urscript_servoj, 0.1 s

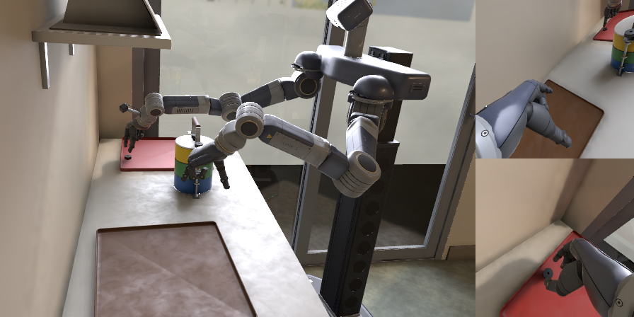R joints 15 70 -39 25 1 -71 90, 735 -378 59, 24 6 -97, 20 -98 -1, 24, tips 15 19 124, 15 74 125, 6 43 74, -10 40 66, -21 39 60. L joints 51 77 -61 71 86 -78 -13, 591 268 203, -9 -15 -98, -86 50 0, 72, tips 15 12 123, 15 -106 124, 6 -43 75, -10 -41 66, -21 -39 60. Torso joints 563. Base. Camera 874 1299 706, -31 -87 -37, -95 30 9
servoj([0.2665, 1.2177, -0.6885, 0.4338, 0.0253, -1.2386, 1.5645]) # right
rq_move(190) # right
set_thumb([0.015, 0.019, 0.124]) # right
set_index([0.015, 0.074, 0.125]) # right
set_middle([0.006, 0.043, 0.074]) # right
set_ring([-0.010, 0.040, 0.066]) # right
set_little([-0.021, 0.039, 0.060]) # right
servoj([0.8892, 1.3478, -1.0719, 1.2426, 1.4993, -1.3683, -0.2189]) # left
rq_move(64) # left
set_thumb([0.015, 0.012, 0.123]) # left
set_index([0.015, -0.106, 0.124]) # left
set_middle([0.006, -0.043, 0.075]) # left
set_ring([-0.010, -0.041, 0.066]) # left
set_little([-0.021, -0.039, 0.060]) # left
set_torso([0.563])
set_base([0.000, 0.000, 0.0000])

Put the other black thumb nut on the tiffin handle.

servoj([0.2617, 1.2119, -0.6888, 0.4148, 0.0221, -1.2181, 1.5715]) # right
rq_move(188) # right
set_index([0.015, -0.105, 0.124]) # left
set_middle([0.006, -0.044, 0.075]) # left
set_ring([-0.010, -0.040, 0.066]) # left
set_little([-0.021, -0.039, 0.059]) # left
set_base([0.000, 0.000, -0.0001])
